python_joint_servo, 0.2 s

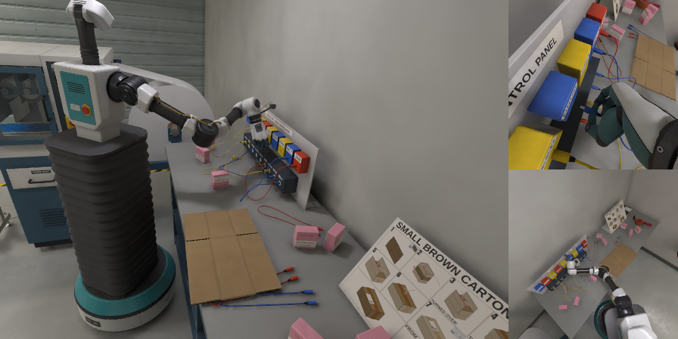R joints 14 61 85 33 -107 143, 369 -673 193, 41 -13 -91, -79 -54 -28, 0, tips 19 36 105, 19 57 107, 7 43 65, -10 40 59, -21 38 54. Torso joints 435. Base. Camera -931 -1008 764, 85 25 -47, 33 -94 9
arm.servo_j([0.246, 1.073, 1.492, 0.577, -1.875, 2.502])
arm.gripper.move(0.000)
arm.move_thumb(0.019, 0.036, 0.105)
arm.move_index(0.019, 0.057, 0.107)
arm.move_middle(0.007, 0.043, 0.065)
arm.move_ring(-0.010, 0.040, 0.059)
arm.move_little(-0.021, 0.038, 0.054)
torso.move(0.435)
base.move(0.000, 0.000, 0.000)

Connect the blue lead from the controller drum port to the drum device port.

arm.servo_j([0.269, 1.074, 1.462, 0.596, -1.866, 2.473])
arm.move_thumb(0.022, 0.061, 0.088)
arm.move_index(0.024, 0.033, 0.089)
arm.move_ring(-0.010, 0.040, 0.058)
arm.move_little(-0.020, 0.038, 0.055)
